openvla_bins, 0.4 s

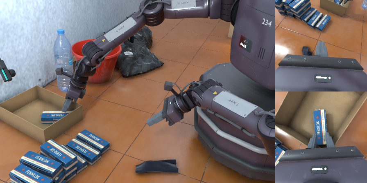R -310 65 1271, -49 76 42, -6 -51 86, 28. L 46 109 1062, -76 49 43, 15 -51 85, 0. Camera 798, 4 -86 -52

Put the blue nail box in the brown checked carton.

128 128 128 128 128 127 36 128 128 128 128 128 128 0
